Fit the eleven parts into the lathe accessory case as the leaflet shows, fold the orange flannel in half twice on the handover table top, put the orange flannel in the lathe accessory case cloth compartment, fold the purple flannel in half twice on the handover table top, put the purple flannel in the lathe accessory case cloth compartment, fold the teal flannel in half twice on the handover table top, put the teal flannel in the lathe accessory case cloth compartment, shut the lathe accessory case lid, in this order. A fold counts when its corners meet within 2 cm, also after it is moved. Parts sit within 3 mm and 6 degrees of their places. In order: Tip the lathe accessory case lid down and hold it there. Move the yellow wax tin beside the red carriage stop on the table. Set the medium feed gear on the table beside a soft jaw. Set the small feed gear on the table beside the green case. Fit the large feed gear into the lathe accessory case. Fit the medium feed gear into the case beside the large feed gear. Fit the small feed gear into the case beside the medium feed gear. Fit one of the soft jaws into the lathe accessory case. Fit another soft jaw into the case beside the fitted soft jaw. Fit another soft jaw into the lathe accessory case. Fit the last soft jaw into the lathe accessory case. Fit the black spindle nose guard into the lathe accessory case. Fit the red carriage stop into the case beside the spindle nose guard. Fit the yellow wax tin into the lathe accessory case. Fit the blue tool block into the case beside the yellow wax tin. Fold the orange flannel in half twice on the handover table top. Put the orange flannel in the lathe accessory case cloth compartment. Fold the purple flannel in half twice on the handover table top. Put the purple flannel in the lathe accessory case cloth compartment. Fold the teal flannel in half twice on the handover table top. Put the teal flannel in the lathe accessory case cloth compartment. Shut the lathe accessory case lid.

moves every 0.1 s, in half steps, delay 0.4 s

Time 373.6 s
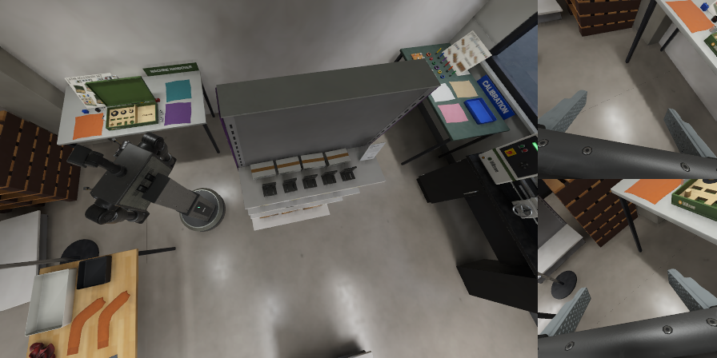C572 R183865422424564513527513596110e295867401 L164875343440570540545489588110e258869286

B518501534
R501500501 B514501525
L501498501 B510501519
R504498502 B505501510
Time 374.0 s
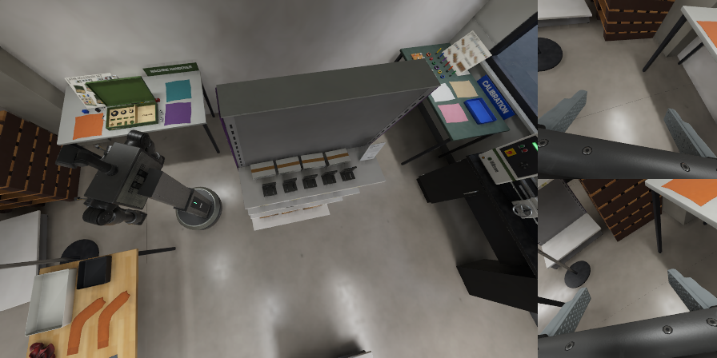C572 R159865405423564500511513599110e272867402 L153875323435570529530489595110e255869283

R506500503 L503500503 B503501504
B508501503
B518501502
B529501499
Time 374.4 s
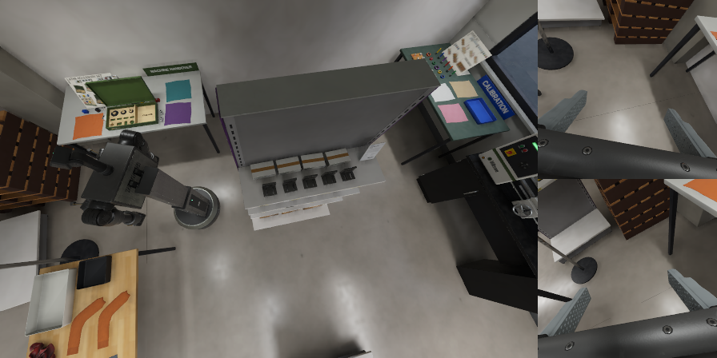C572 R149865397423564495504513599110e260867401 L148875315433570525524489596110e253869281

L489506500 B539500493
B548500490
B556499490
R499500501 B562499491
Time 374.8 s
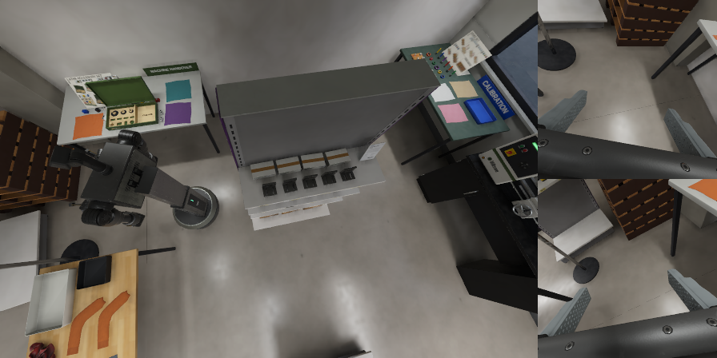C572 R145864395423563493502513599110e256868400 L146874313432569523522489597110e250869279

B567498491
B571498493
B572498494
B572498497
